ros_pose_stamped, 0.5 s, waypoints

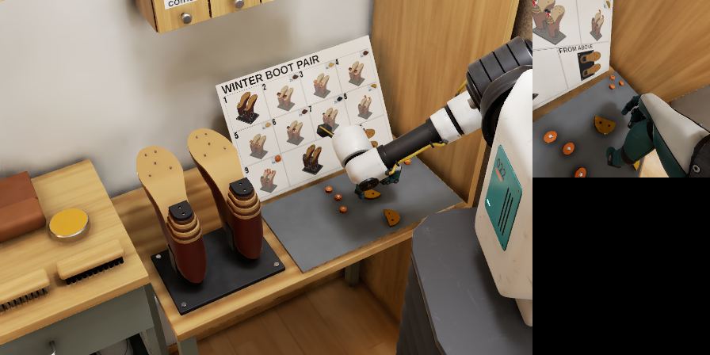R 98 -570 793, 0 0 -100, -79 -62 0, 45, tips 16 5 122, 15 87 121, 6 44 74, -10 40 66, -22 39 59. Base. Camera 368 581 1912, -1 -73 -68, -100 6 -4
pose: {position: {x: 0.0980, y: -0.5702, z: 0.7928}, orientation: {x: 0.899, y: -0.438, z: 0.002, w: 0.000}}
gripper: {position: 0.0451}
thumb: {thumb_x: 0.0155, thumb_y: 0.0051, thumb_z: 0.1217}
index: {index_x: 0.0154, index_y: 0.0867, index_z: 0.1214}
middle: {middle_x: 0.0061, middle_y: 0.0437, middle_z: 0.0743}
ring: {ring_x: -0.0095, ring_y: 0.0401, ring_z: 0.0661}
little: {little_x: -0.0215, little_y: 0.0390, little_z: 0.0592}
base: {forward: 0.0000, left: 0.0000, turn_left: 0.000}

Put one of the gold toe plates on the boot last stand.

pose: {position: {x: 0.0635, y: -0.5047, z: 0.7720}, orientation: {x: 0.804, y: -0.594, z: 0.001, w: 0.000}}
gripper: {position: 0.0254}
thumb: {thumb_x: 0.0163, thumb_y: 0.0180, thumb_z: 0.1067}
index: {index_x: 0.0164, index_y: 0.0741, index_z: 0.1077}
middle: {middle_x: 0.0061, middle_y: 0.0436, middle_z: 0.0742}
ring: {ring_x: -0.0096, ring_y: 0.0403, ring_z: 0.0661}
little: {little_x: -0.0209, little_y: 0.0387, little_z: 0.0589}
base: {forward: 0.0000, left: 0.0000, turn_left: 0.001}
